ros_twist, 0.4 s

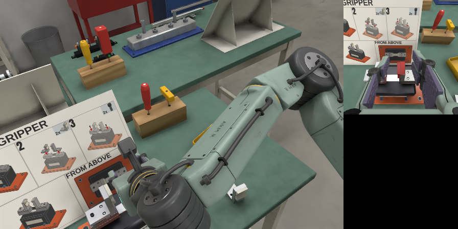R 706 243 255, 81 -13 -57, -16 -99 0, 46. Base. Camera 377 363 697, 59 -45 -67, -66 -75 -8

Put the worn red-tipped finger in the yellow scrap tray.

twist: {linear: {x: 0.015, y: -0.004, z: -0.052}, angular: {x: 0.00, y: 0.00, z: 0.00}}
gripper: {position: 0.045}
cmd_vel: {linear: {x: 0.000, y: 0.000}, angular: {z: 0.000}}
